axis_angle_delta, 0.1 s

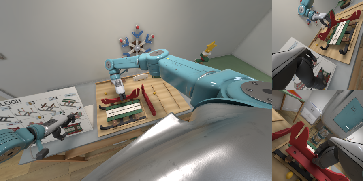R 433 -164 136, -7 3 -100, -95 31 7, 1, tips 15 40 123, 23 56 124, 6 56 124. L 398 157 166, 0 -1 -100, -70 71 0, 27, tips 16 -18 107, 16 -76 108, 6 -43 74. Base. Head -35 52. Camera 96 -43 654, 51 -35 -79, -57 -82 0

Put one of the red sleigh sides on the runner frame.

right position: -0.1 0.1 -0.3; rotation: 0.47 0.67 0.57 2.0; gripper: 0.0; thumb: 0.2 1.4 -0.5; index: -0.2 -0.8 -0.3; middle: 0.0 -0.7 -0.3
left position: 0.0 0.0 0.0; thumb: 0.0 0.0 0.1; index: -0.1 0.0 0.0; middle: 0.0 0.0 0.0
base: 0.0 0.0 0.0
